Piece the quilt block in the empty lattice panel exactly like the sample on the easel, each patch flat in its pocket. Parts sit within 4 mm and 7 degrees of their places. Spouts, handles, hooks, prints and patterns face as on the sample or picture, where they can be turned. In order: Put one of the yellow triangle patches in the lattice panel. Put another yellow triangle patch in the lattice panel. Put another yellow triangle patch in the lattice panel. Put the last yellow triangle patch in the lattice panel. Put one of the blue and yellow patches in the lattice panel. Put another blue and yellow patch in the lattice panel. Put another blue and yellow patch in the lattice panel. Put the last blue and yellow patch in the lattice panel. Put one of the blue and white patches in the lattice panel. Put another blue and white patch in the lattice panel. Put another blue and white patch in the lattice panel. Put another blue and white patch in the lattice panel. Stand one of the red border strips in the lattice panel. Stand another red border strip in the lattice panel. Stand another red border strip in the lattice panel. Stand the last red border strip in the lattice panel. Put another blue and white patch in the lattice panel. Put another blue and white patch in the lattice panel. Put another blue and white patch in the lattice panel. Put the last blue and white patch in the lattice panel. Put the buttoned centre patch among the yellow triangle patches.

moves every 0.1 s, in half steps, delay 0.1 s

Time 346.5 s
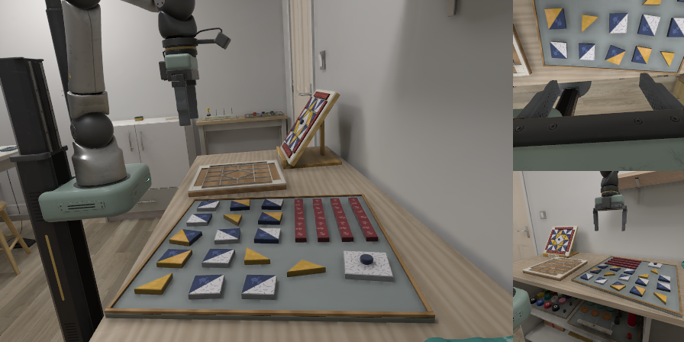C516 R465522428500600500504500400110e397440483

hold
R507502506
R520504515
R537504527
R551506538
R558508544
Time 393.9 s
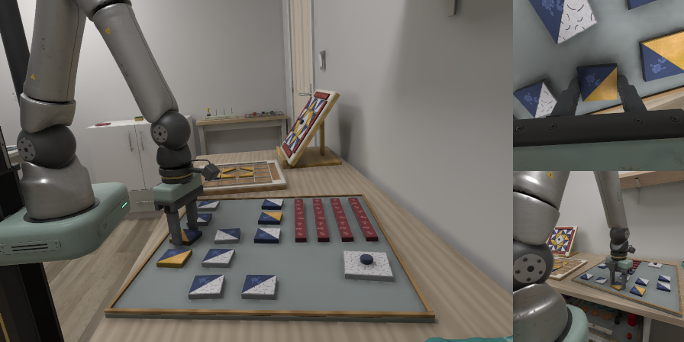C516 R458583415500600500462500408051e417445429

R501480502
R503462507500498500500
R510454526500494500500
R519454551500492500500
R527460573500492500500
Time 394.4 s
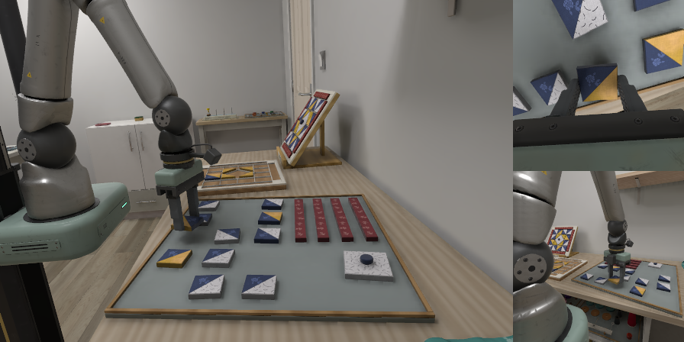C516 R460575419500600500465500406051e411442432

R531470587500492500500
R534484594500492500500
R535494596500492500500
R537500595500490500500
R535502596501490502500
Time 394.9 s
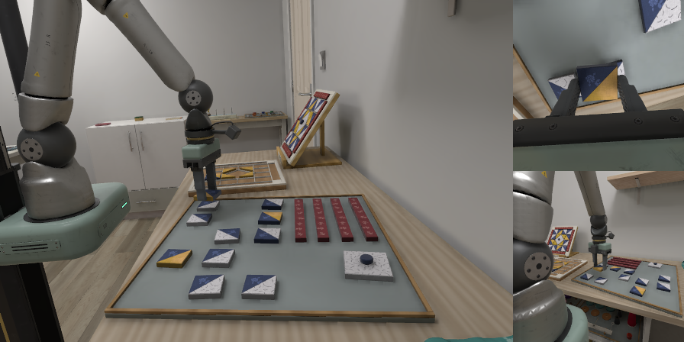C516 R469569444500600500472500404051e410441441

R533500597500492500500
R535500596502492499500
R535500596502492499500
R537502595500492500500
R535500596500490500500
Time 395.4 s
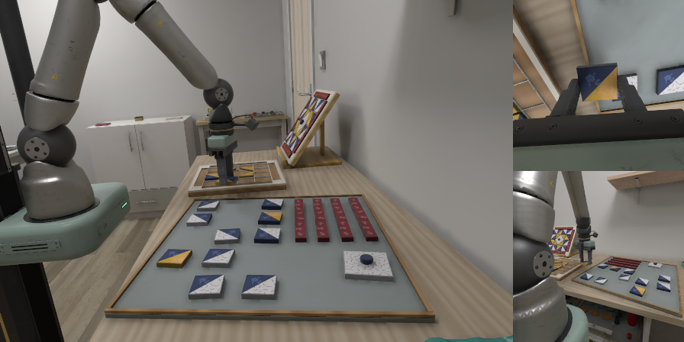C516 R478569471500600500480500402051e419445449

R535500596502490499500
R535500596502492499500
R535500596500492500500
R535500596500492500500
R535500596502490499500
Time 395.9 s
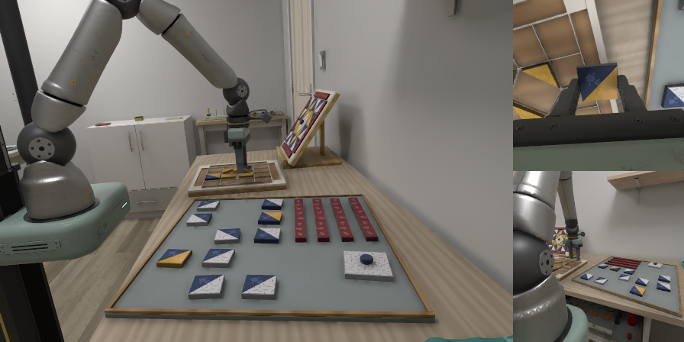C516 R488569498499600500489500401051e428452461

R535500596502490499500
R535502596500492500500
R535504596500492500500
R533506592502490499500
R529520577501490497500
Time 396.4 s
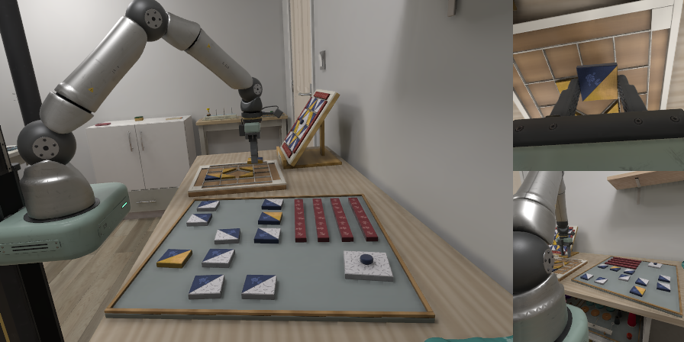C516 R498570525499600500497500400051e438463474

R521534556499492498500
R513534534500494500500
R507526515
R502514505
R500506500
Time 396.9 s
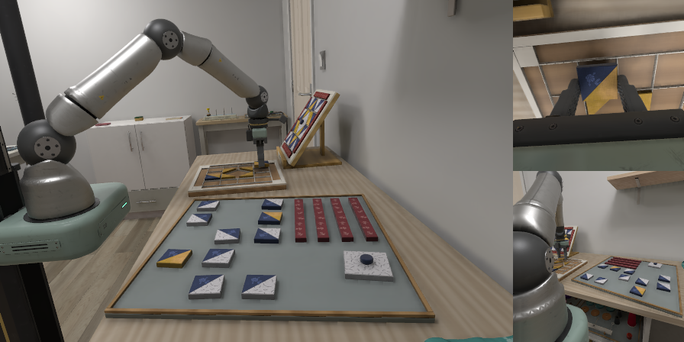C516 R502577536500600500503500400051e443474483

hold
hold
R499504498
R497508499
R499512498
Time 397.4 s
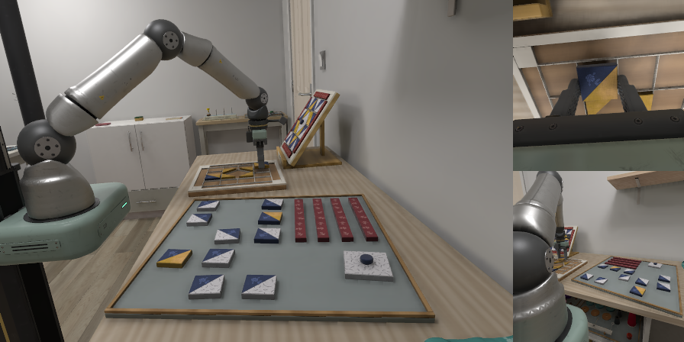C516 R502578536500600500503500400051e444475483

R500514500
R500512500
R500508500500500500504
R500504500
R500498500
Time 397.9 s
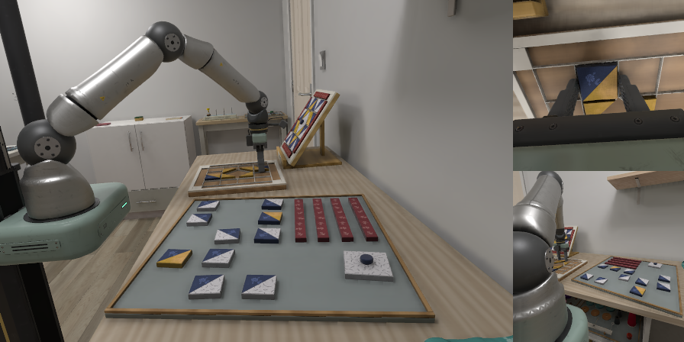C516 R502581536500600500503500400055e444476484

R500482500
R501464493500500500507
R500452471500502500500
R500454447500506500500e487460457
R503466424500506500500
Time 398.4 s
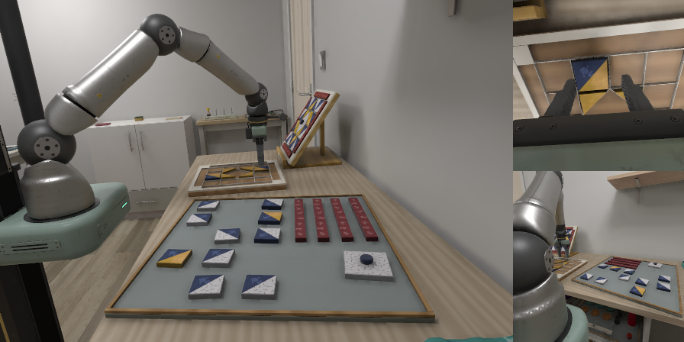C516 R502573532500600500502500400062e442472481

R504482408500506500500
R503494402500506500500
R503498400500506500500
R503500400500506500500
R503500400500506500500
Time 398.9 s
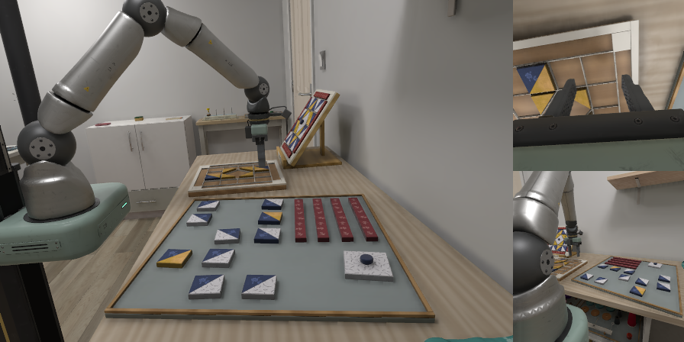C516 R503569506500600500496500400062e439461466

R503500400498506501500
R503500400498506501500
R503500402501506502500
R503500400500506500500
R503500400500506500500
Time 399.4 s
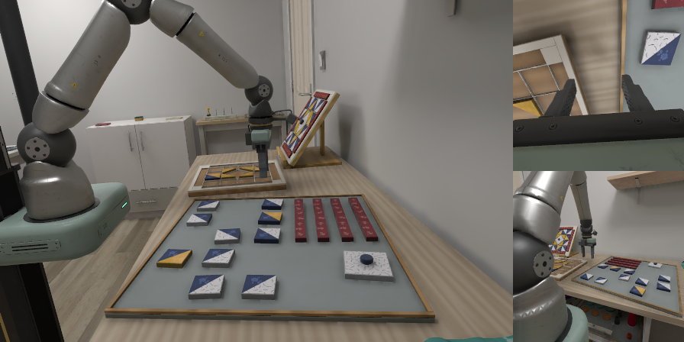C516 R504569478500600501490501401062e436456454

R503500402500506500500
R504502399498506501500
R503500402498506501500
R502502403500506500500
R503508404500506500500
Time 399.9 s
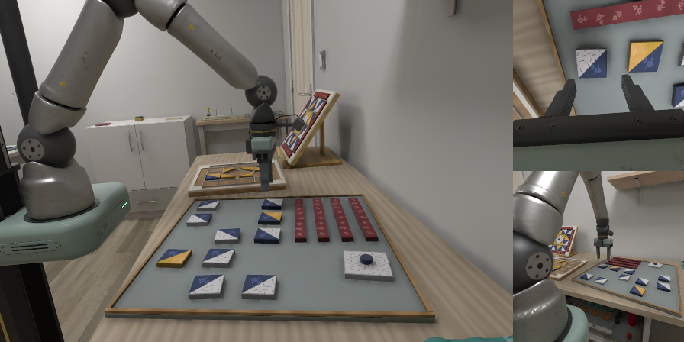C516 R505569450500600500484500401062e435454442

R502522418500506500500
R503534439500506500500
R502536466
R500528487
R498516496
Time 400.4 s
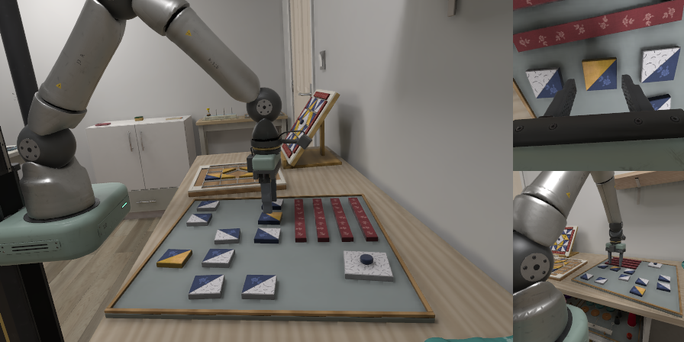C516 R505577433500600501480501402062e438457434

R499504498
R500500500500502500500
hold
hold
R500514500
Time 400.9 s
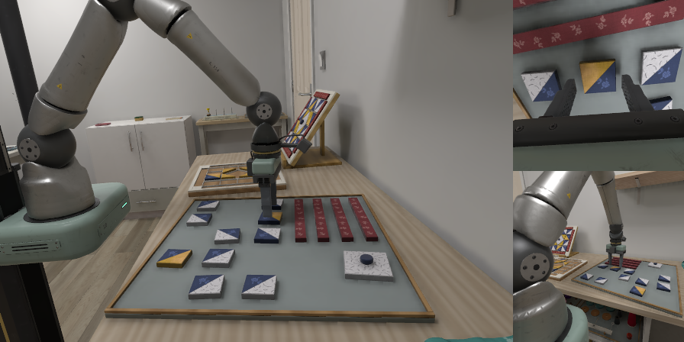C516 R505578433500600500479500402062e439457434

R500528500
R500528500
R500516500
R500508500
hold
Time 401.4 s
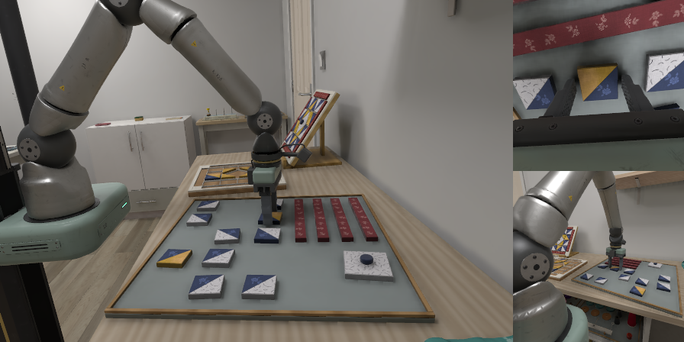C516 R505583433500600500479500402062e441460434

hold
R500498500500500500487
hold
hold
hold
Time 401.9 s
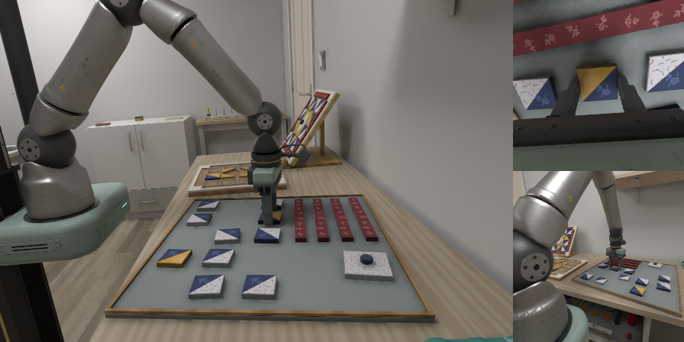C516 R505583433500600500479500402051e442460434

R500498500
R500482500500498500500
R500462504500494500500
R497452517500480500500
R494454531500468500500
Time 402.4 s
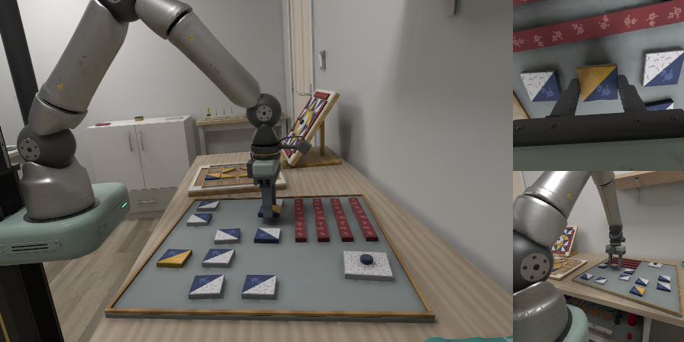C516 R505578434500600500483500401051e439458434

R489460544500464500500
R487468554500462500500
R487482559498462501500
R488496560500462500500
R488502560500462500500
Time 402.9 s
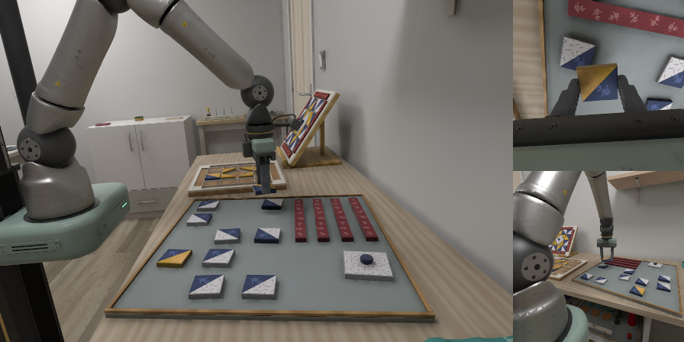C516 R502569448500600500519500402051e433453437

R487500559500464500500
R488500560500464500500e501500506
R487500559500462500500
R487500559500462500500
R486500561500464500500
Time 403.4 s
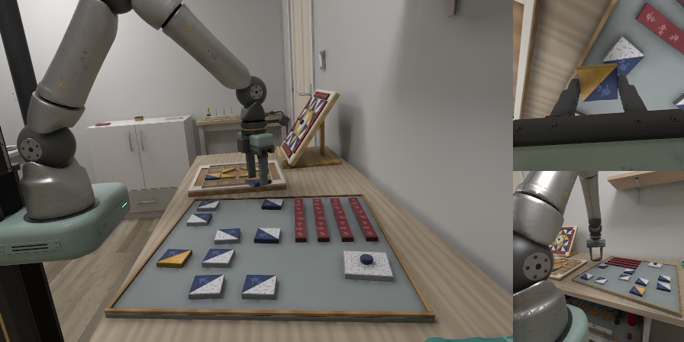C516 R498569464500600500553500415051e433453440

R487500559501464502500
R487500559501462502500
R487500559500462500500
R486500561502464499500
R488500560502464499500
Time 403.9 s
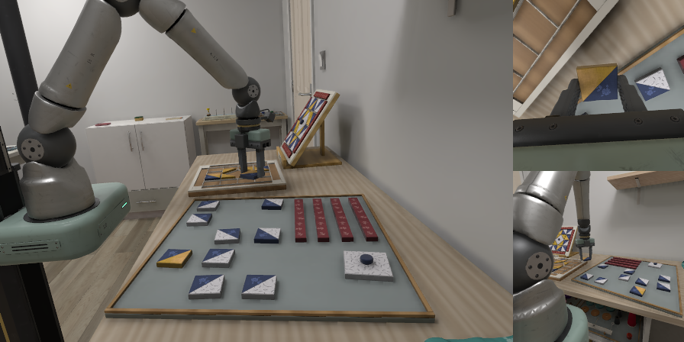C516 R495569481500600500579500439051e434453445

R489500558500464500500
R488500560500462500500
R487502559500462500500
R485502559500464500500
R488506556500464500500
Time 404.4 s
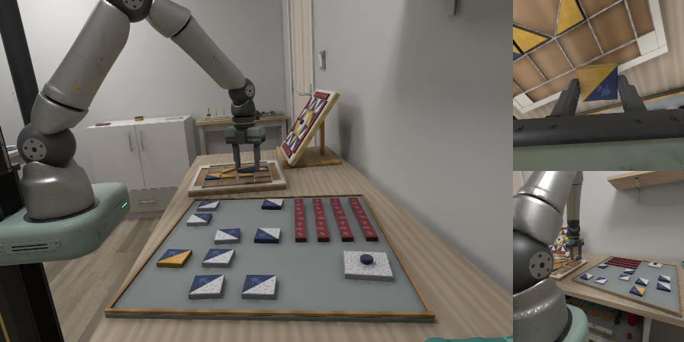C516 R491570497500600500596500471051e436456450

R489520549500462500500
R494534536500464500500
R497534521500474500500
R498528510502484499500
R499516503502492499500
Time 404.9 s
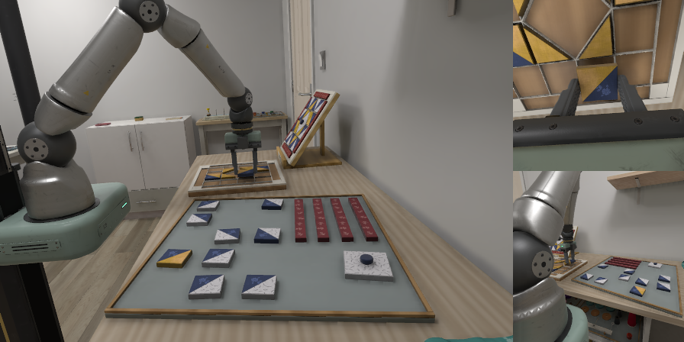C516 R489576507500600500600500501051e442461455

R500504500
hold
hold
R500504500
R499508498
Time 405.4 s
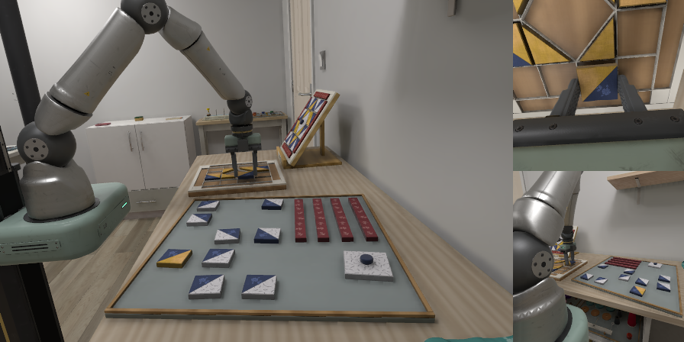C516 R489578508500600500600500503051e443461455

R499512498
R500514500
R500514500
R500508500500500500504
R500504500
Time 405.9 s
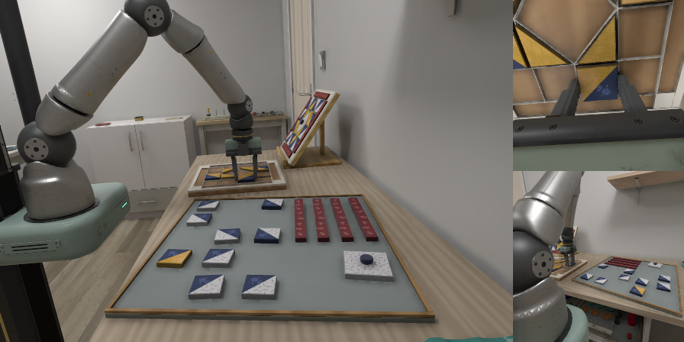C516 R489581507500600500600500503051e444463455

R500498500
R499480498
R498462492500502500507
R492454473
R485454448498504501500
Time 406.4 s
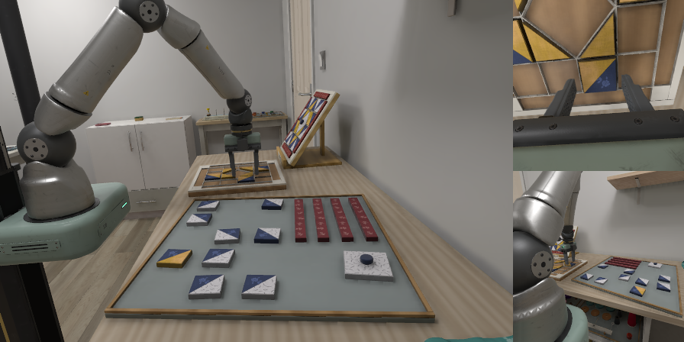C516 R488576506500600500600500502062e442461454

R479466424500506500500
R474484409500506500500
R472494401500504500500
R472498401500504500500
R472500401498506501500
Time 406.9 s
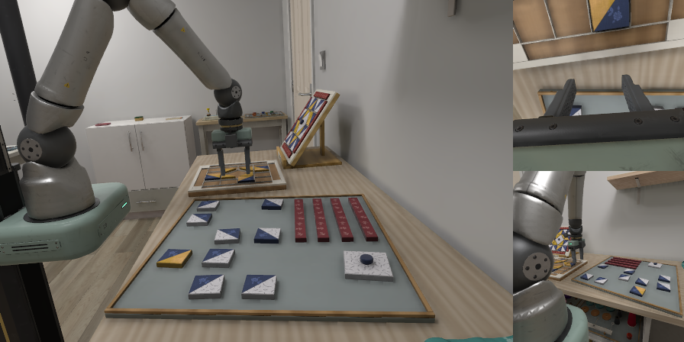C516 R482569483501600500600499498062e430451443

R472500401499506503500
R472500401501506502500
R472500401500506500500
R472500401
R470500401498504501500
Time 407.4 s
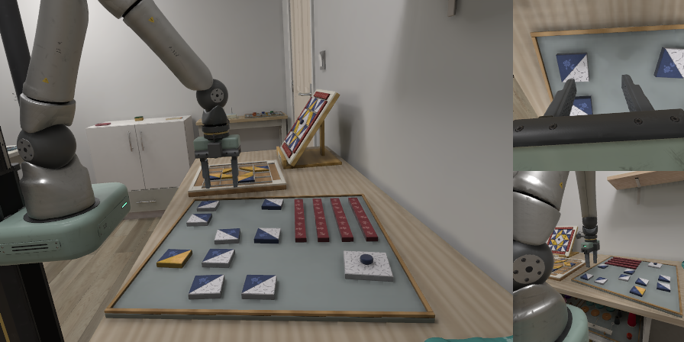C516 R474569455500600500600500492062e418445433

R472500401498506501500
R473500402500506500500
R473500402500506500500
R472500401
R472500401500504500500
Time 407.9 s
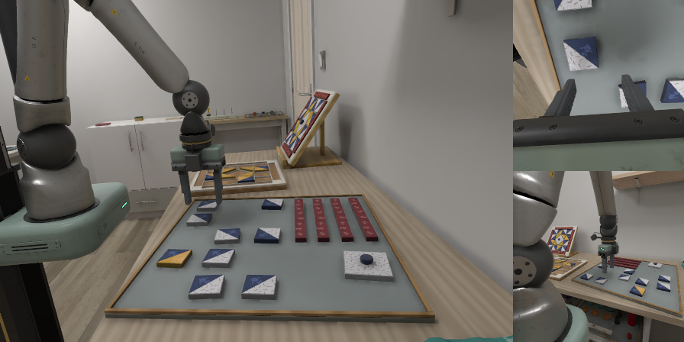C516 R466569427500600500599500487062e409442426

R470500401500506500500
R470502401498506501500
R474508404498506501500e489506461
R479522420
R483534439500504500500
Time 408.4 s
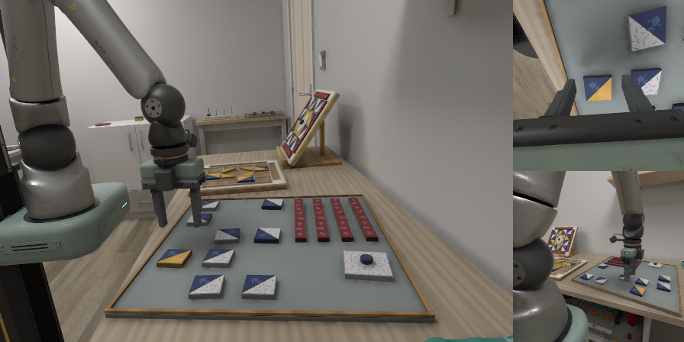C516 R459571400500600500598500482062e403442418

R491534467500504500500
R495528485
R498516496498502501500
hold
hold
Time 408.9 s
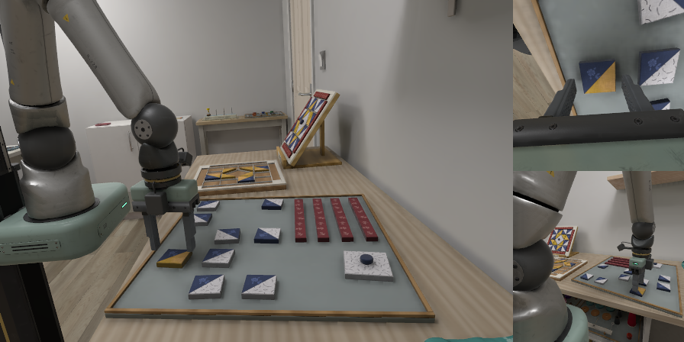C516 R457578394500600500598500480062e407446410

hold
R500516500
R499530498
R499526498
R498514501
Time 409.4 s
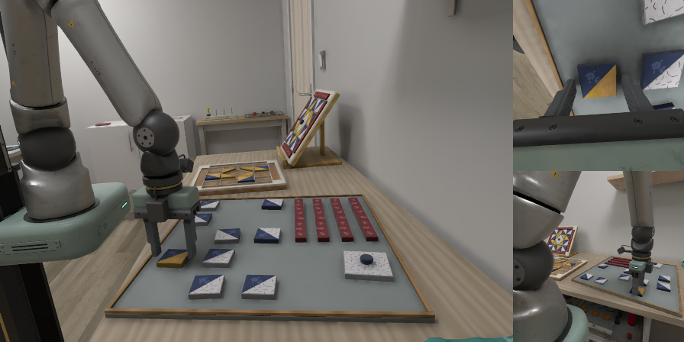C516 R457582394499600500598501480062e409447408

R501506502
hold
R500500500
R499500498500500500487
hold
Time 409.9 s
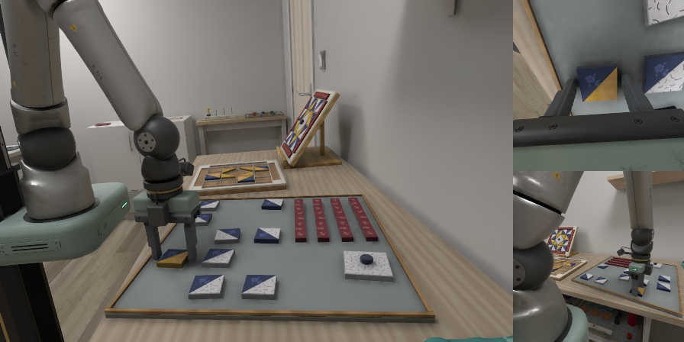C516 R457583394500600500598500480057e411448408

R500500500
hold
R501498502
R499482503
R500462509
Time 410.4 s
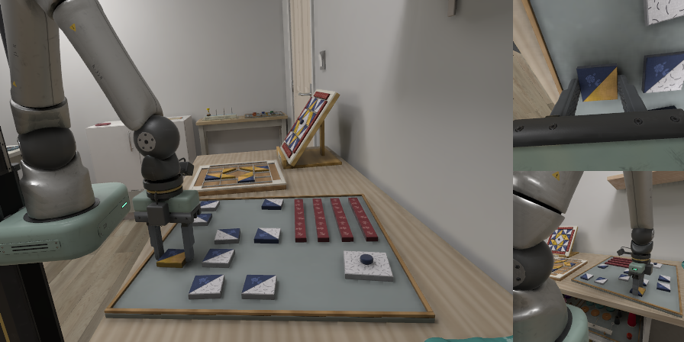C516 R457582394499600500598501480051e410448408

R503452530500498500500
R507454554500496500500
R510460579500496500500
R511468596500496500500
R512482602500496500500
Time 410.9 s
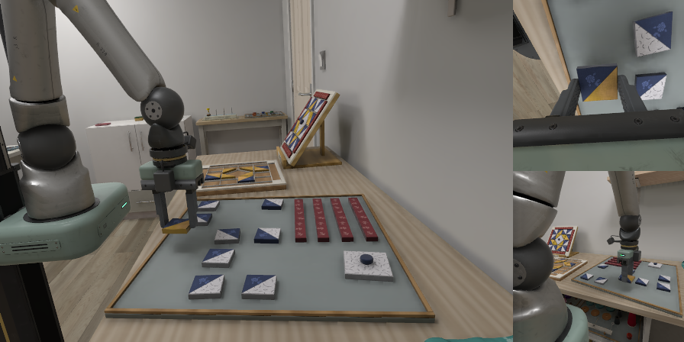C516 R458571408500600500598500483051e404442419

R512496604502496499500
R511502605502496499500
R512500604500496500500
R513500606500496500500
R513500606502496499500
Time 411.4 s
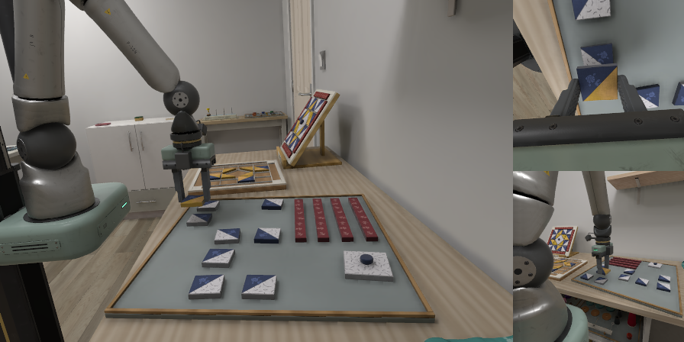C516 R462569437500600499599500487051e405440429

R511500605503496501500
R511500605501496502500
R512500604500496500500
R512500604502494499500
R511502605
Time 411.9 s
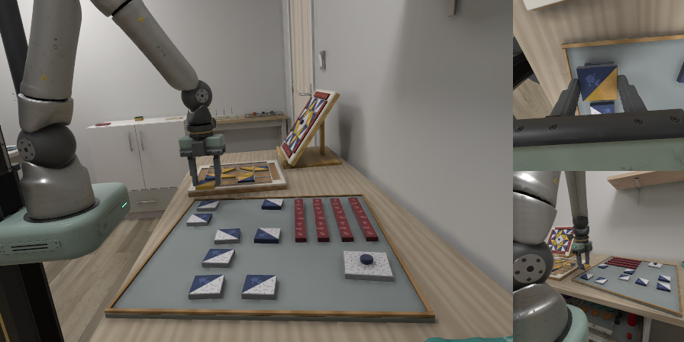C516 R465569467500600500600500490051e412442437

R511500605500496500500
R513500606500496500500
R512500604500496500500
R512500604502496499500
R511500605502496499500e542528540
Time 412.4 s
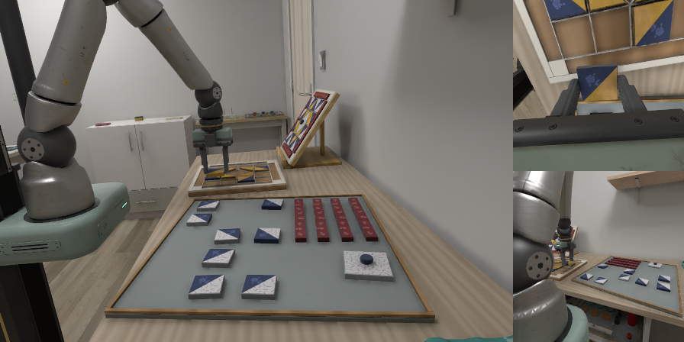C516 R468569496500600499600500495051e423447447

R512500604500496500500
R512500604500496500500
R511500605502496499500
R511502605502496499500
R513502606500494500500
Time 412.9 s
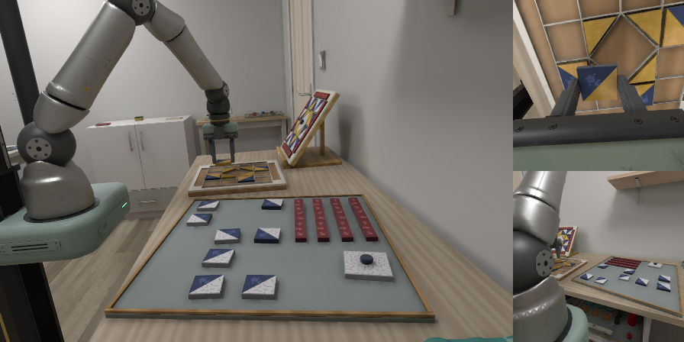C516 R471569525500600500600500498051e434456461

R512506602
R510522584502496499500
R507534563502496499500
R505534535
R502528514502498499500
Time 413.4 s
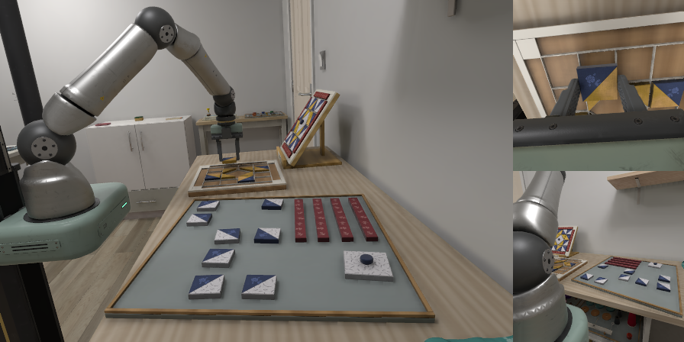C516 R473575548499600500600501502051e441468477

R500514504
hold
R500500500
hold
hold
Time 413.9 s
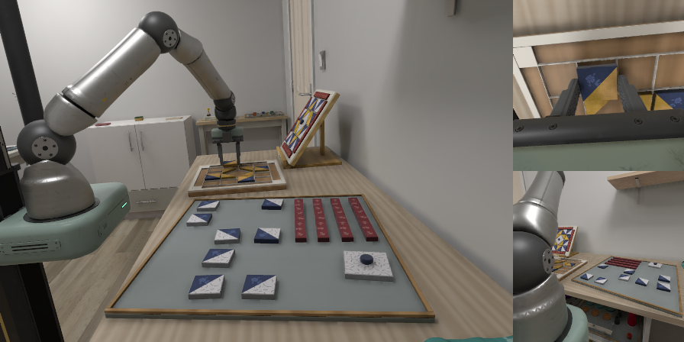C516 R474577549500600500600500503051e442470479

R500504500
R500508500
R500512500
R500514500
R500512500
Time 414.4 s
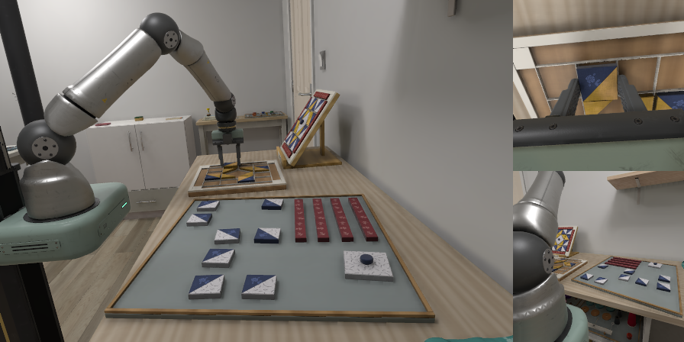C516 R474579549500600500600500503051e443471479

R500508500500500500504
R500504500
R500498500
R499482498
R498462492500502500507
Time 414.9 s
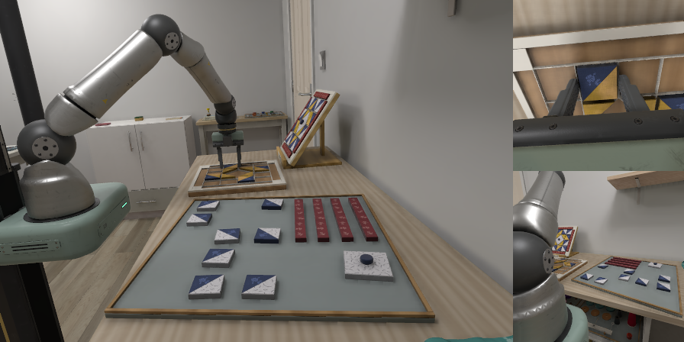C516 R474580549500600500600500503055e443472480

R497452469
R493454442500504500500
R492468416500506500500
R491484399498504501500
R488494391498504501500
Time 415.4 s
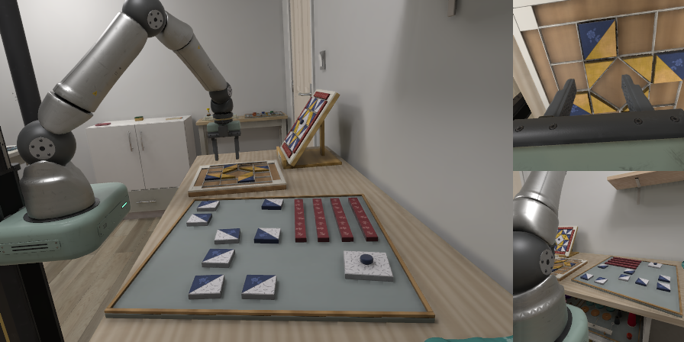C516 R472570534500600500600500499062e438461470

R487498389500504500500
R489498389500504500500
R490500390498504501500e468470440
R490500390498506501500
R489500389
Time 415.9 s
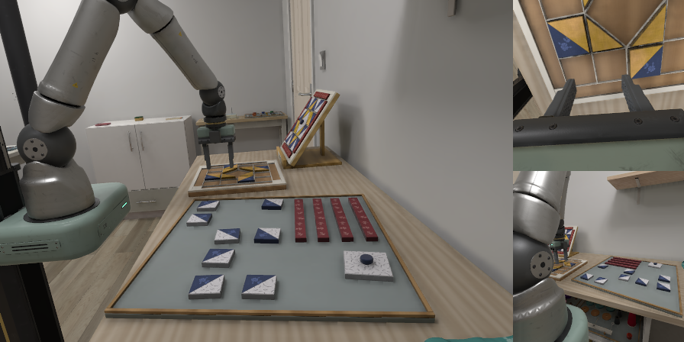C516 R469569503500600500600500495062e429450452

R487500389500504500500
R490500390500506500500
R490504390
R489510393498504501500
R491522412498506501500
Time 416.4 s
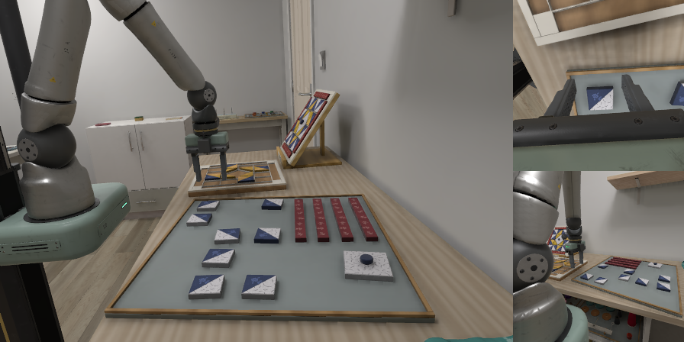C516 R466570473500600500600500491062e417444439

R494532434
R498534461500502500500
R498528481500502500500
R500514496
R500504500
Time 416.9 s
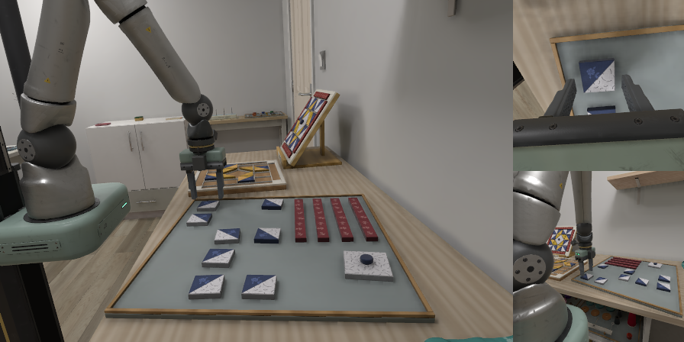C516 R465578460500600500599500488062e419445434

hold
hold
R498516501
R498530501
R500526500
R500516500
